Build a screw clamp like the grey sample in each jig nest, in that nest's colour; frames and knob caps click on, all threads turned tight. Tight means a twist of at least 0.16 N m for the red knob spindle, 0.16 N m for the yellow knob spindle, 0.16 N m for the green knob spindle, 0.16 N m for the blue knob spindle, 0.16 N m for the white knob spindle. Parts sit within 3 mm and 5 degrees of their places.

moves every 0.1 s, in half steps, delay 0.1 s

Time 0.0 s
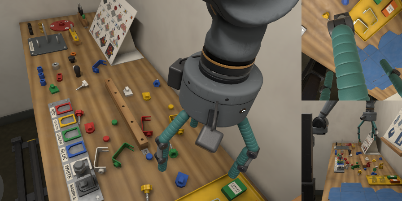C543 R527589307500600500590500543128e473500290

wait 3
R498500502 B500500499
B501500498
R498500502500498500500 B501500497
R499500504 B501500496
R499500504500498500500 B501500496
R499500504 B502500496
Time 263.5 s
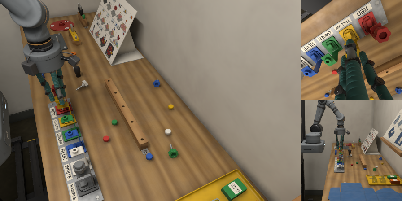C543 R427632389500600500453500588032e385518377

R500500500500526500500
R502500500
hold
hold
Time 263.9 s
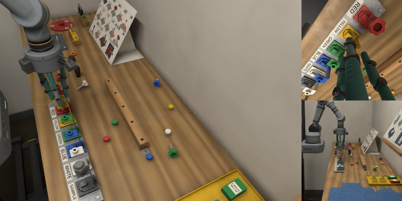C543 R427632389500600500464500593040e385518377

hold
hold
hold
R500500500500460500500
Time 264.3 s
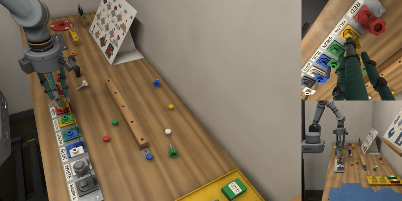C543 R427632389500600500464500593040e385518377

R500500500500418500500
R500500500500396500500
R500500500500388500500
R500500500500384500500
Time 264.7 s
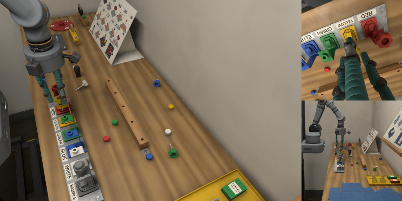C543 R427632389500600500412500547040e385518377

R500500500500384500500
R500500500500384500500
R500500500500384500500
R500500500500384500500
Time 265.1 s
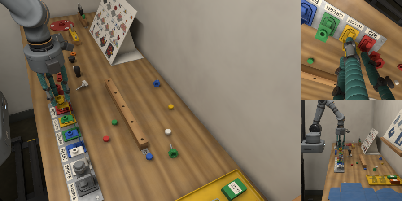C543 R427632389500600500407500463040e386518377

R500500500500384500500e495504497
R500500500500384500500
R498500500500384500500
R500500500500384500500
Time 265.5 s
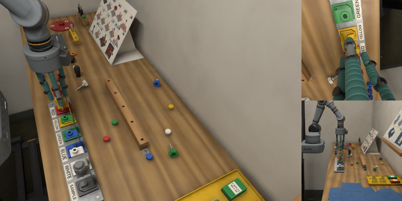C543 R427632389500600500468500405040e385518377

R502502500500384500500
R500500500500384500500
R500500500500384500500
R500500500498384500500
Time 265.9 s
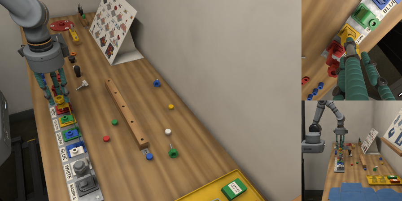C543 R427632389500600500552500415040e385518377

R500500500498386500500
R500500500500384500500e497506496
R500500500500384500500
R500500498500390500500
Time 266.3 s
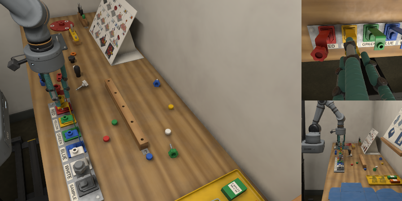C543 R427632389500600500596500474040e385518376

R502500500500406500487
R502500502498442500500
hold
R498500500500498500500
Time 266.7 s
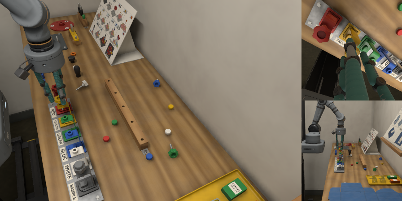C543 R427632389500600499596500529031e385519376

hold
hold
R500500500500506500495
R500500500500538500500
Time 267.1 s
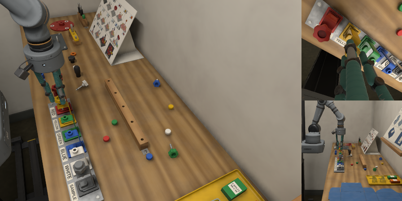C543 R427632389500600500596500527030e385519376

R500500500500576500500
R500500500500598500500
R500500500502606500500
R500502500502610500500
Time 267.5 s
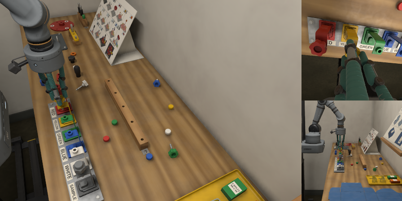C543 R427632389500600499596500472030e385518377

R500500500502610500500
R500502500500610500500
R500502502500610500500
R500502500502610500500
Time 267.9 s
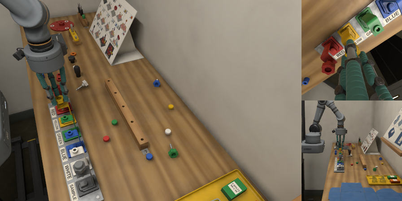C543 R427633389500600499544500410030e386518377

R500500500502610498500
R500502500500612500500e497504496
R502502500500610500500
R500502500500610498500
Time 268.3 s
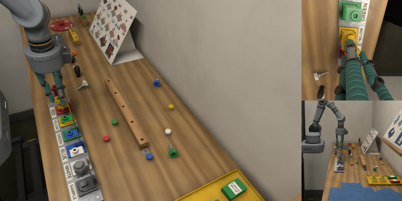C543 R427633389499600500465500406030e386518377

R500502500500610498500
R502502500500610500500
R502502500500612500500
R500502500500612498500
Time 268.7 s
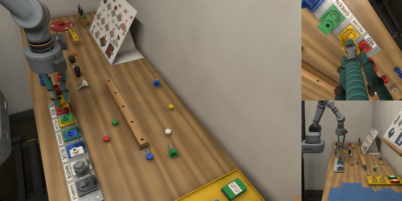C543 R427633389500600500404500472030e386518377

R500502500500608498500
R500502500500598500500
R500502500500584500500
R500500500500566500500
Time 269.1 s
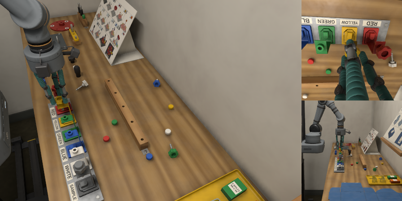C543 R427633389500600500407500537030e386518377

R500500500500552500500
R500500500500538500500
R500500500500526500500
hold
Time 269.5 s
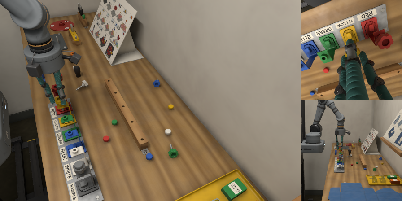C543 R427633389500600500426500567030e386518377

hold
hold
R500500500500496500500
R500500500500490500512
R500500500500490500500
